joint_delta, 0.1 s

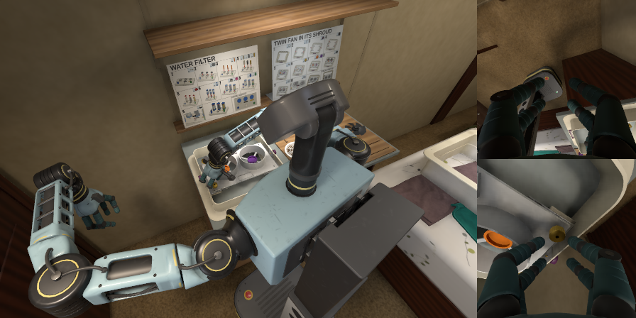R joints 93 13 -100 102 -108 73 161, 447 63 91, 31 14 -94, -38 92 1, 31, tips 18 -24 131, 19 24 131, -19 23 131, -19 -23 131. L joints 122 73 -119 83 -72 96 -21, 453 445 177, -9 -15 -98, 86 -50 0, 33, tips 18 25 131, 19 -25 131, -19 -25 131, -19 25 131. Torso joints 649. Base. Camera -133 283 828, 59 -37 -72, -58 -81 -6

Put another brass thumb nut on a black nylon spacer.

R534569531565556523410501t500499500i500501500m500500500r500500500 L500500500501500500501499i500500500m500500500r500500500 B500500500
